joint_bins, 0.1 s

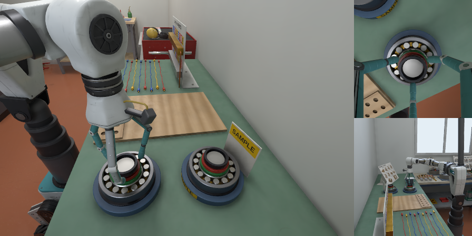R joints 100 75 -85 127 97 -97 -162, 469 -350 936, 0 0 -100, -82 -57 0, 72, tips 0 -43 200, 37 21 199, -37 21 199. Torso joints 283. Base. Camera 577 -606 1270, 5 80 -60, 100 -4 3

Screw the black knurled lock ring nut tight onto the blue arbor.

128 128 128 128 128 128 128 106 128 128 128 128 128 128 128 128 128 128 128 128 128
